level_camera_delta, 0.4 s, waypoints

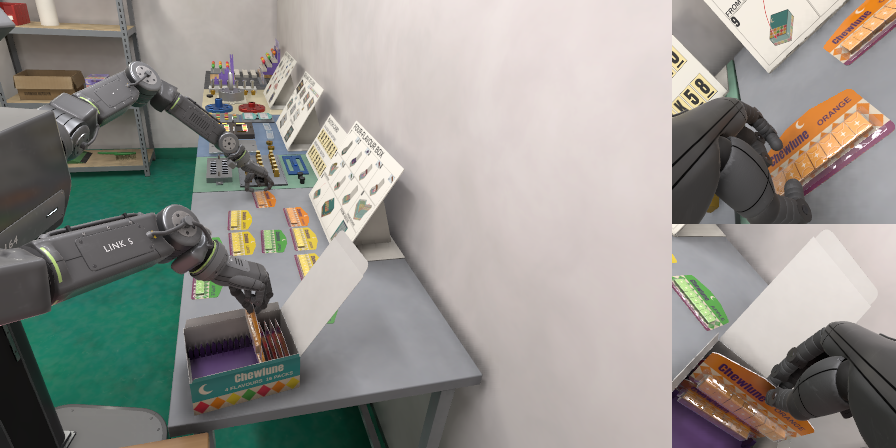R -113 491 572, 12 99 0, 94 -11 33, 0, tips 13 35 104, 21 43 105, 7 44 105, -8 36 47, -19 35 42. L -223 626 1316, 0 100 0, -96 0 -29, 19, tips 14 -18 91, 14 -61 92, 5 -36 62, -8 -33 55, -18 -33 50. Base. Camera 643, 3 49 87, 100 -6 0

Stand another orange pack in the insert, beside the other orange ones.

R500535499500500500500t502514495i498493497m498492496r500499500l500500500 L500520500500500500501t500500500i500499500m500500500r500500499l500500500 B500500500
